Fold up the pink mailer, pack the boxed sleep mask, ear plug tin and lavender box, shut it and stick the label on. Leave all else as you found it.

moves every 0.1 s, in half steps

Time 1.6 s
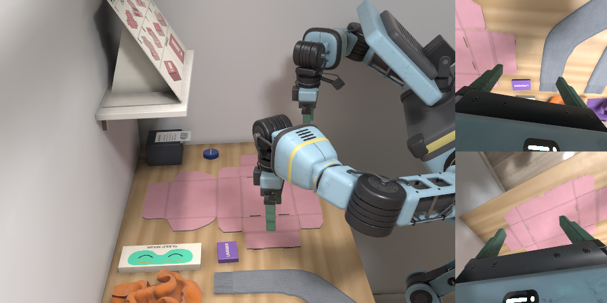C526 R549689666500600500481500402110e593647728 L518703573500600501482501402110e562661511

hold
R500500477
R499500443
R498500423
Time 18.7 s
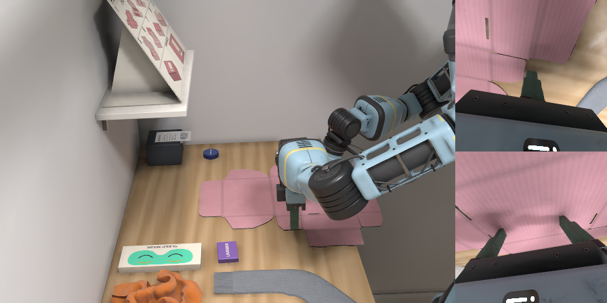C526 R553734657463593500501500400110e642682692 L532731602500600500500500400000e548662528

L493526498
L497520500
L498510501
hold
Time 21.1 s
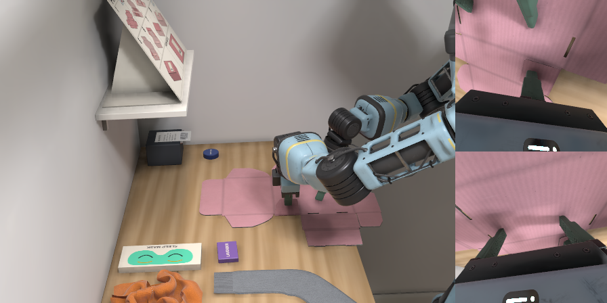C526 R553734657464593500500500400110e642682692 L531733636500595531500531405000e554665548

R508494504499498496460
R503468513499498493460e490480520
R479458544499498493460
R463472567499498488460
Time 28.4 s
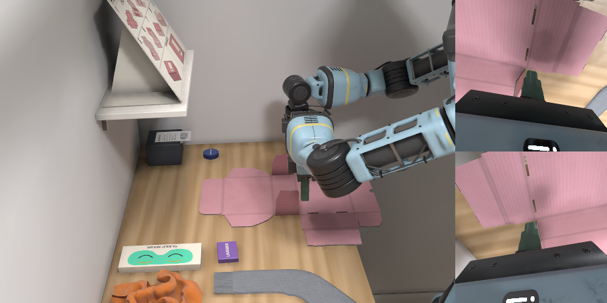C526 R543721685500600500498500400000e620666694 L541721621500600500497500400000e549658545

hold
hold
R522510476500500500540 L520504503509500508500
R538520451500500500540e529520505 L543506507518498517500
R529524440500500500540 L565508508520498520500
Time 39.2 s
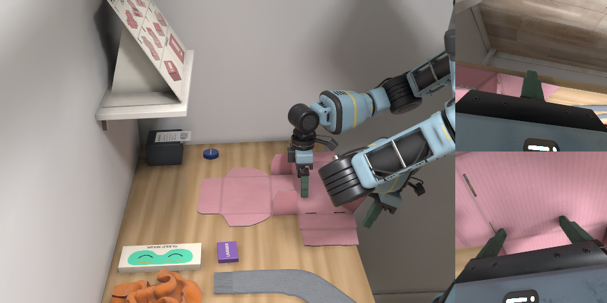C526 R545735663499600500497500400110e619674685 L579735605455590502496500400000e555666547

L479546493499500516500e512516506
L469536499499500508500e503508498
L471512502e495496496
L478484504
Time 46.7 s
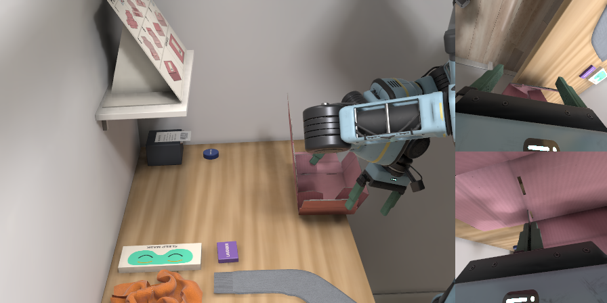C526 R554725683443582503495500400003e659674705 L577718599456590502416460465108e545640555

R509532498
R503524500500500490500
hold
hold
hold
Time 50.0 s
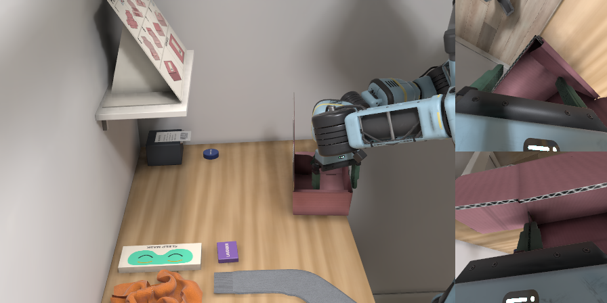C526 R555726683446584503495500400002e657674705 L564725637498600500407498463108e552647565

hold
hold
hold
hold
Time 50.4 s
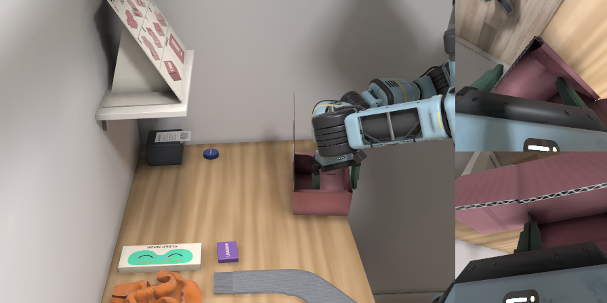C526 R555726683446584503495500400002e657674705 L564725637498600501407499463108e552647565

hold
L502508493498502497500
L497508487499516498500
L493510481498532501500
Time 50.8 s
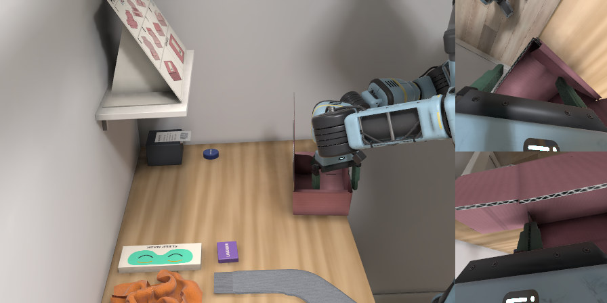C526 R555726683446584503495500400002e657674705 L564726636499600500405499468108e552647564

L485510474499544506500
L484508469498554507500
L483508468496558508500e485482484
L485508471496558511500e486480488
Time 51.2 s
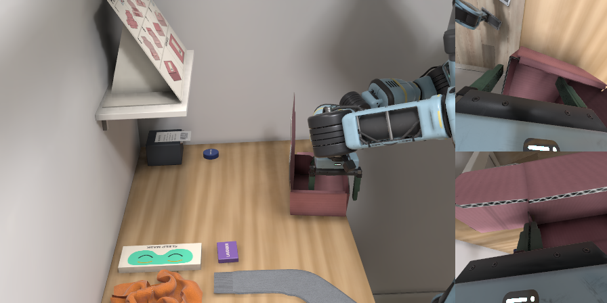C526 R555726683445584503495500400002e658674705 L561727630493600501400493506108e549645560

L488508474495556514500e491482492
L490510475494556515500e494484495
L489508476491556515500e492484496
L489510476491556515500e492484496
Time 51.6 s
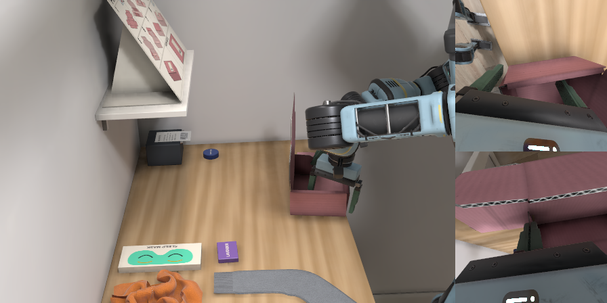C526 R555726683445584503495500400002e658674705 L559729625482598501414484549108e547641559

L484506479489554516500
L479504483487554515500
L478504484485554514500
L476504486485554514500
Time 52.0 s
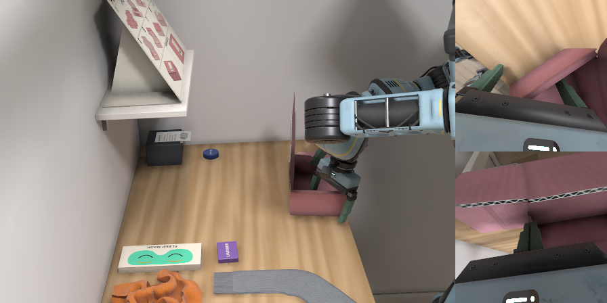C526 R555726683445584503495500400002e658674705 L555729621472596503444481581108e546637559

L476504488484554512500
L477504493481554512500e502476516
L476504496480554513500e505480516
L476504498480552510500e501500502
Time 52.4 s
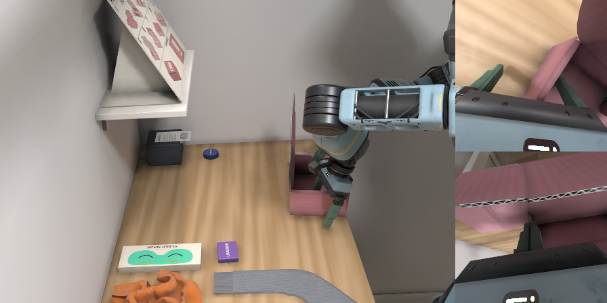C526 R555726683445584503495500400002e658674705 L550730619465593504479488597108e546632561

L479504499482544509500e499508496
L483504498486532508500e499510496
L490502500494518505500e499506496
hold
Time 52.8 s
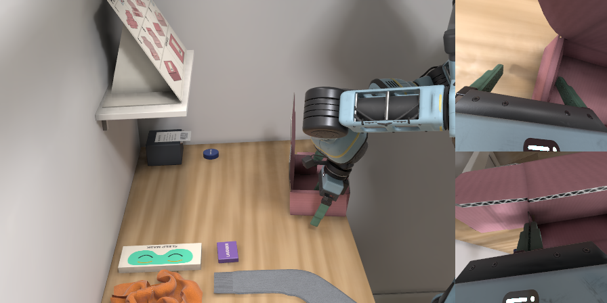C526 R555726683445584503495500400002e658674705 L546730619459591505510499600108e545633560

L499502498497500500500
hold
L498502501500500500500
hold
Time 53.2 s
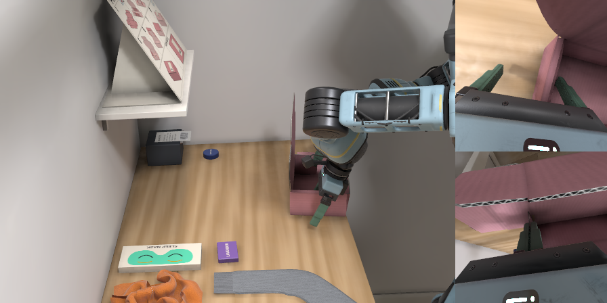C526 R555726683445584503495500400002e658674705 L546730618459591504510500599108e546633560

hold
L500502510500500500460
L503502520500502500460
L504500525499504498460
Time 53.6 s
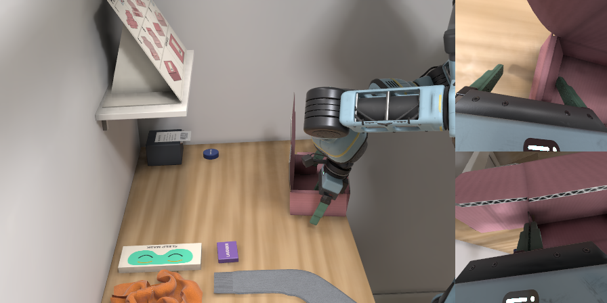C526 R555726683445584503495500400002e658674705 L547730621460591505511500599108e546634561

L504500525499504498500
L503500523
L501500517500502500500
L499500506500502500460
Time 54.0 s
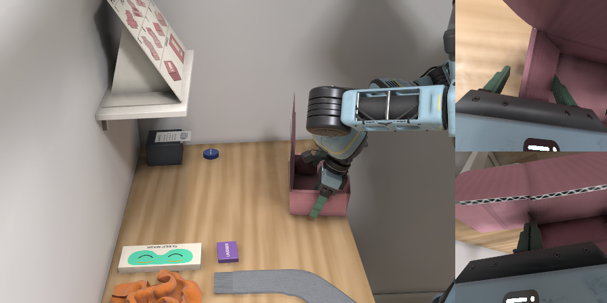C526 R555726682445584502496500400002e658674705 L547730626460592505513500599082e548635564

L499500496500500500460
L497498490498500501460
L496498488500500503460
L494500489500498503460
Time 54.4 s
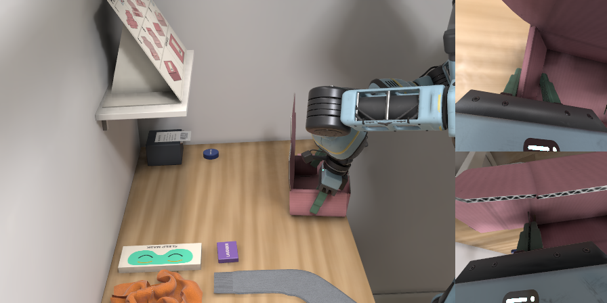C526 R554726681445584500497499400002e658674705 L547730625460592505514500599038e548634564

L497500492501500502490
L496500495501500502490
L498500494501498502490
L499498496501498502490
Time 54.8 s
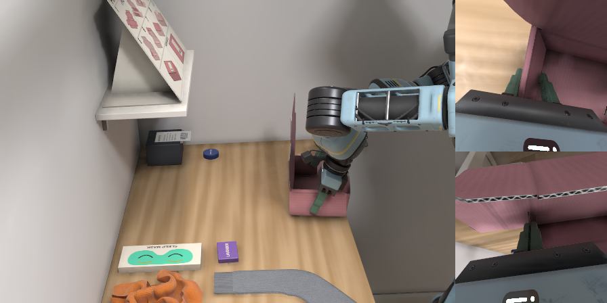C526 R554726681445584500497499400002e658674705 L547730625460592505514500599036e548634564

hold
hold
hold
L499500498501500502490
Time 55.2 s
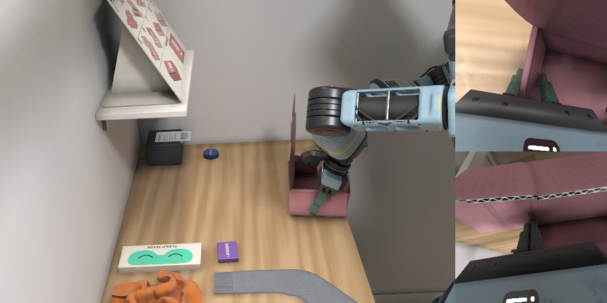C526 R554726681445584500497499400002e658674705 L547730624460592505513501599033e548634564

L499500498
L499500498501500502490
L499500498501500502490
L500500500501500502490
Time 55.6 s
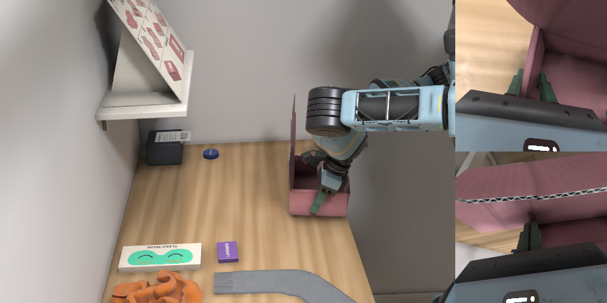C526 R554726681445584500497499400002e658674705 L547730624460592505513501599030e548634564

hold
hold
L500496503501500502490
L500494503
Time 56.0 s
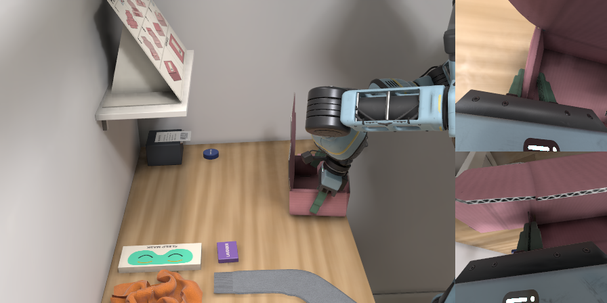C526 R554726681445584500497498400002e658674705 L547730624460592505513501599027e547634563

L500494503501500502490
L500492503501500502490
L500494503501502502490
L500496503501502502490
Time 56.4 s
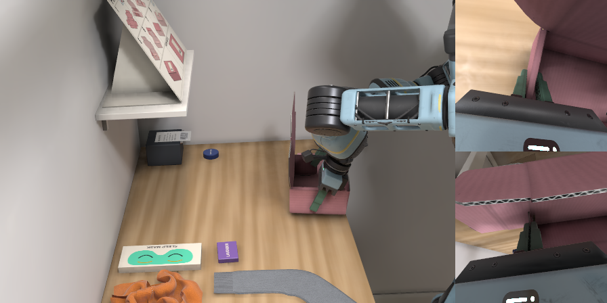C526 R555726682445584501496498400002e658674705 L547729624460591505513501599017e547634563

R502520503 L499496506502500499491
L499496506502500499492
L499496506501502502494
L499498506501502502494
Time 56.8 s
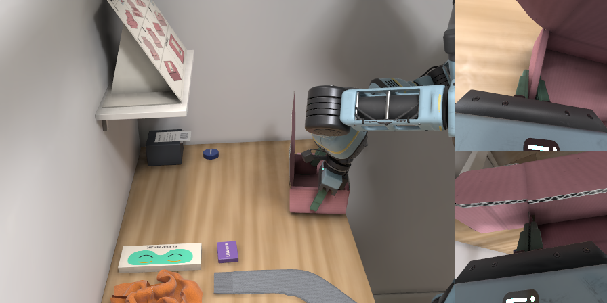C526 R554726682445584501495498400002e658674705 L547729624460591505514501599011e547634563

L499498506503500500494
hold
hold
L501494507
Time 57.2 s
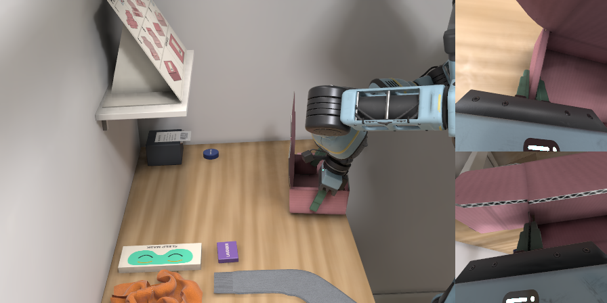C526 R554726682445584502495499400002e658674705 L547729623459591503513502599009e548634564

hold
hold
L501502507504502499506
L501510507
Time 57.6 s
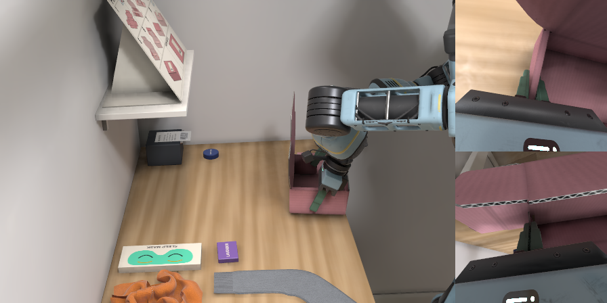C526 R554726683445584502495499400002e658674705 L547730624460591504513502599009e548634564

L502516506
L502520506
L499520506
L499524506
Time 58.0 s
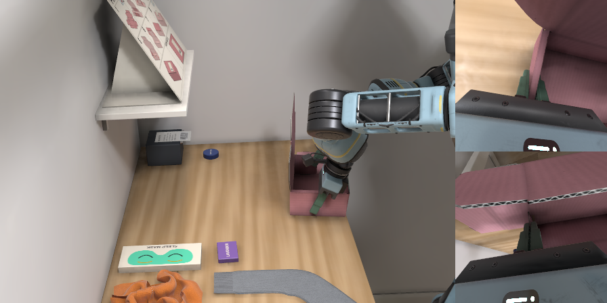C526 R554726682445584503495500400002e657674705 L547732624459591505513500599009e548636563

L499526506
hold
hold
hold
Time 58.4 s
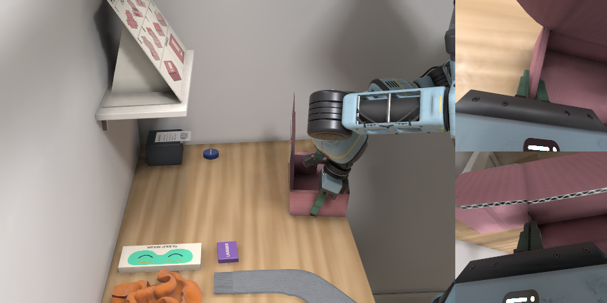C526 R554726682445584503495500400002e657674705 L547732624460591505513500599009e548636563

hold
L499526506500502500507
L499530506
L499530506e507528502
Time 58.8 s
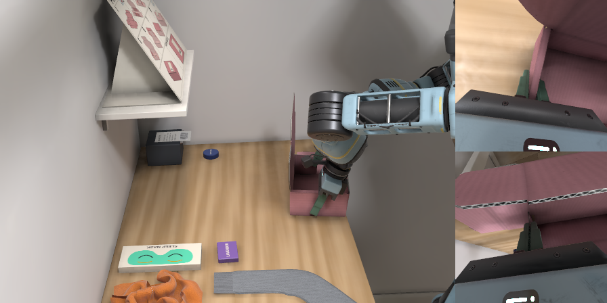C526 R554726682445584503495500400002e657674705 L547733623461592505513500599009e548637563

L498528507501502504507
hold
hold
hold
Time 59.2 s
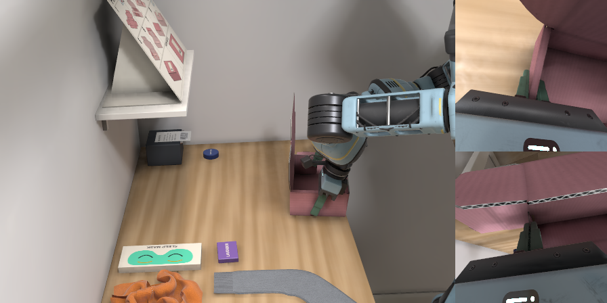C526 R554726682445584503495500400002e657674705 L547733623462592505513500599009e548638562

R503520500499498496540 L498514504500500503490
R503520500499498496540 L500504500500500500500
R500514500498498497540 L499502498
R498492501500500500540 L499502496
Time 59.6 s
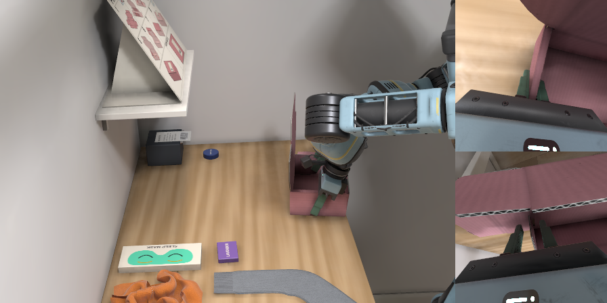C526 R555729683447585502496500400035e657675705 L547733624463593505513500599009e547638562

R509466498 L509502475500494503500
R522440498 L520502454500490500500
R538426501500498497500 L523502442500488500500
R558430503498498494500e538448539 L525504440500488500500
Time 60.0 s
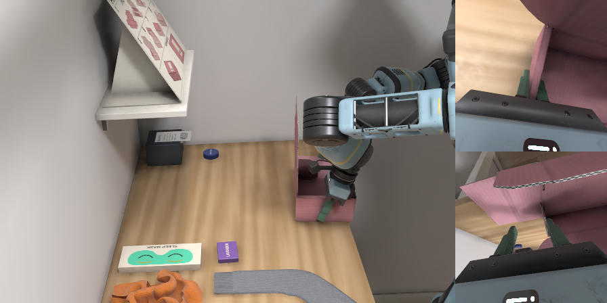C526 R561714682448585502496500400060e660670709 L551733614461592502506500600008e545637558

R580460509498496491500 L524504443499488498500
R595492512498494491500 L522502450499490498500
R585526508498494494500 L514502472500494500500
R559546505500496497500 L505502491
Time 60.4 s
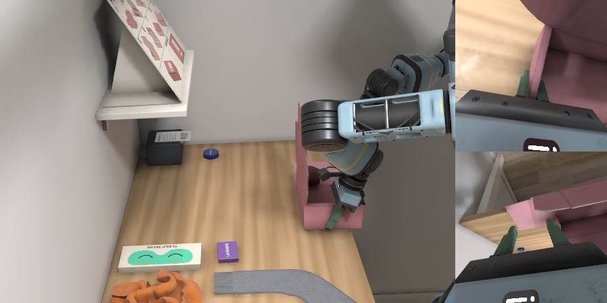C526 R579714684451587500500500400060e674658716 L555733605461592500500500600008e543637553

R537558502500498500500
R523556500500500503500
R513534497500500503500
R505512496
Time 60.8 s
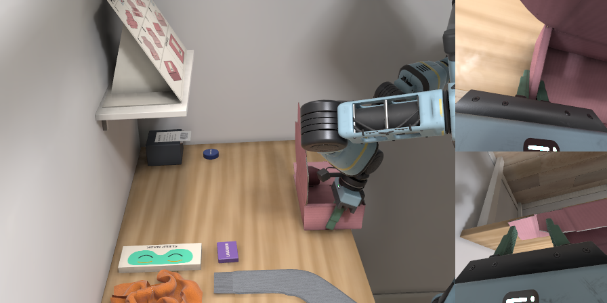C526 R583723684450587500500500400060e679658715 L555733605461592500500500600008e543638553

hold
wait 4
L503504498
L505504496
hold
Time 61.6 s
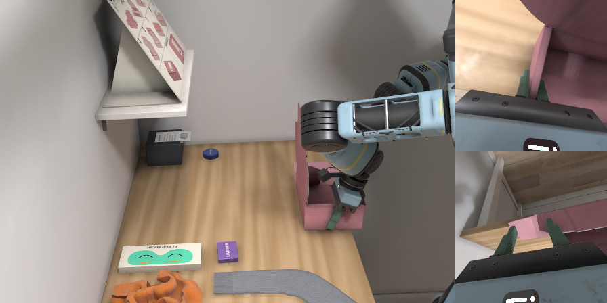C526 R583723684450587500500500400060e679658715 L555733605462592500500500600008e543638552

hold
R479500499501500494500
R456500496500500487500
R450500491498500478500 L500504500
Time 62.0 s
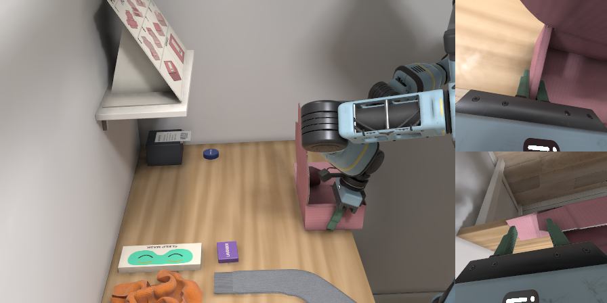C526 R579723684454589500500500400060e674662714 L556733605462592500499500600008e543638552

R454498490500500470500
R463498485501500466500
R470498480500500464500
R476500473500500464500
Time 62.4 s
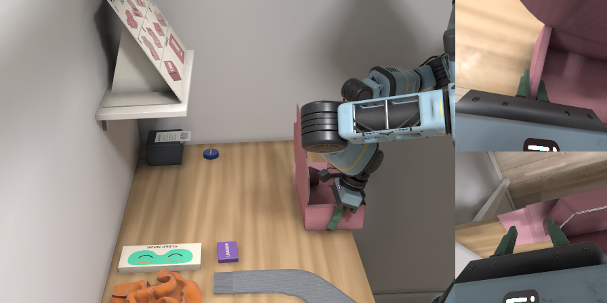C526 R571723681474596500501500400060e655669709 L556733605462593499498500600008e543638552

R480500467500500464500
R486502455499500466500
R491502446500500470500
R507506444
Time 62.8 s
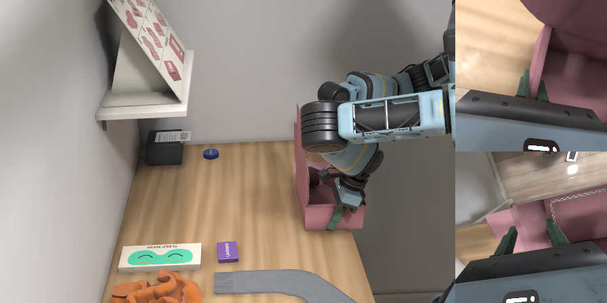C526 R567723671502600499501499400060e637672701 L556733605462593499499500600008e543638552

R520508444500502500500
R530510457501502507500
R529508472
R519504485500500503500
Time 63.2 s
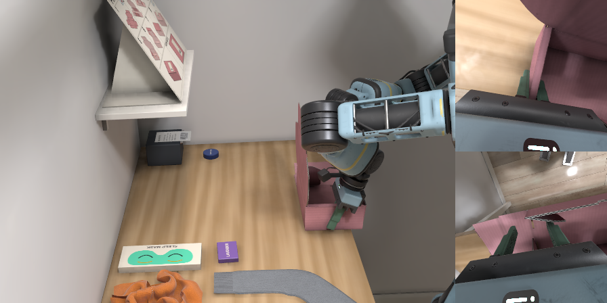C526 R573724662501600500500500400060e640675699 L556733605462592500500500600008e543638552

hold
hold
hold
hold
R483500511500500497500
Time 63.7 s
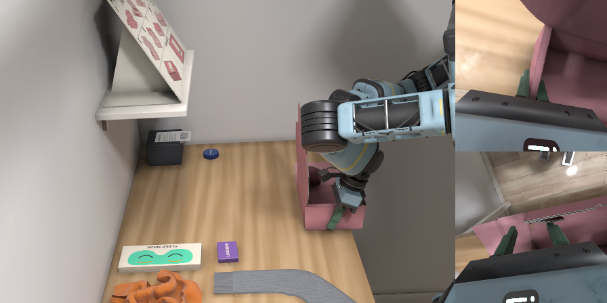C526 R574724661500600500500500400060e640675699 L556733605462592500500500600008e543638552

R467498526499500496500
R465496543499500496500
R476496557
R498498570500500510500e533476536
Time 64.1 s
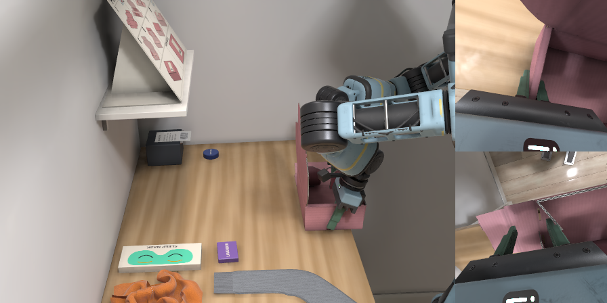C526 R567724670503600499500499400060e636673700 L556733605462593500500500600008e543638552

R520504578501500527500
R538508582501500534500
R544512580500500536500
R543516575500500536500
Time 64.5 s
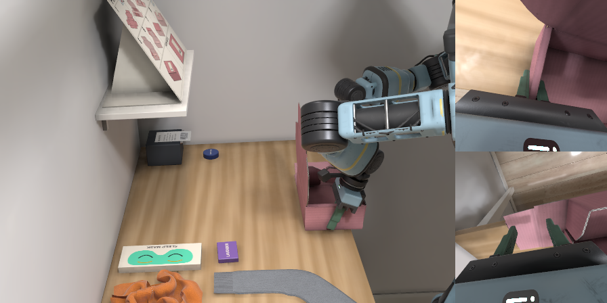C526 R574725687480598500500500400060e658667711 L556733605462592500500500600008e543638552

R544520570500500536500
R543524563500500536500
R538528556501500534500
R516542543500500530500
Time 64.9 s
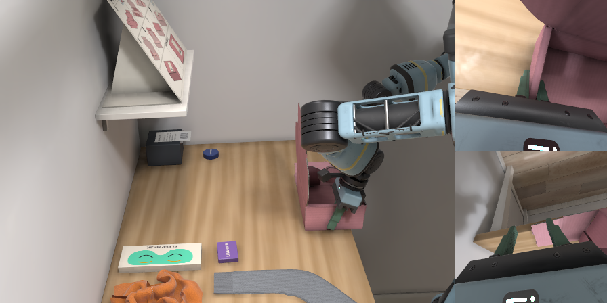C526 R582730700458591500500500400060e679656716 L556733605462592500500500600008e543638552

R490554530500500523500
R477556520499500516500
R475550514500500513500
R483530508
